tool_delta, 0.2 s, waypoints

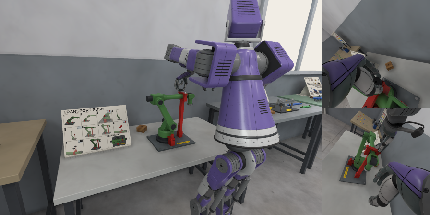R 386 223 1301, 3 100 0, -100 3 -1, 41, tips 15 19 124, 24 75 125, 6 75 126, -10 40 66. L 156 222 1251, -1 100 0, 99 1 -12, 20, tips 16 -28 125, 24 -61 126, 6 -64 125, -10 -43 56. Base. Camera 614, 1 29 96, 100 -4 0

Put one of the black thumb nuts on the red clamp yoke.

R500500500500500500501t500500500i500500500m500500500r500500499 L499500502499499541485t498483495i498507498m500508497r500500500 B500500500
